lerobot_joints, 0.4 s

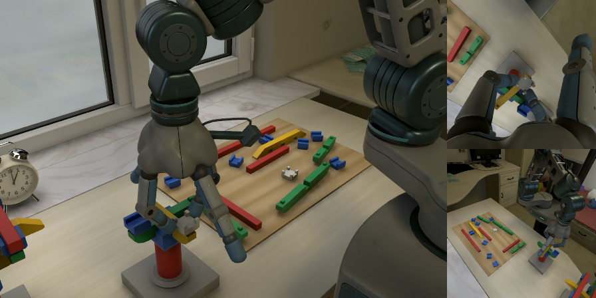R joints 23 -90 19 105 -1 56 -21, 356 283 176, -1 0 -100, 1 100 0, 24, tips 0 -22 158, 118 0 144, 0 22 158, -118 0 144. Torso joints 590. Base. Camera -33 565 568, 63 -59 -51, -68 -73 1
{"j1.pos": 22.7, "j2.pos": -89.7, "j3.pos": 18.9, "j4.pos": 105.1, "j5.pos": -1.2, "j6.pos": 56.1, "j7.pos": -21.4, "grip.pos": 15, "thumb_x.pos": 0.0, "thumb_y.pos": -21.8, "thumb_z.pos": 157.8, "index_x.pos": 117.7, "index_y.pos": 0.0, "index_z.pos": 143.7, "middle_x.pos": 0.0, "middle_y.pos": 21.6, "middle_z.pos": 157.9, "ring_x.pos": -117.7, "ring_y.pos": 0.0, "ring_z.pos": 143.8, "t1.pos": 589.7, "forward.pos": 0.0, "left.pos": 0.0, "turn_left.pos": 0.0}

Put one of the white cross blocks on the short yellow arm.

{"j1.pos": 22.7, "j2.pos": -89.7, "j3.pos": 19.2, "j4.pos": 105.2, "j5.pos": -1.1, "j6.pos": 55.6, "j7.pos": -21.4, "grip.pos": 6, "thumb_x.pos": 0.0, "thumb_y.pos": -19.5, "thumb_z.pos": 156.7, "index_x.pos": 116.9, "index_y.pos": 0.0, "index_z.pos": 144.0, "middle_x.pos": 0.0, "middle_y.pos": 16.3, "middle_z.pos": 156.0, "ring_x.pos": -117.3, "ring_y.pos": 0.0, "ring_z.pos": 144.0, "t1.pos": 589.7, "forward.pos": 0.0, "left.pos": 0.0, "turn_left.pos": 0.0}
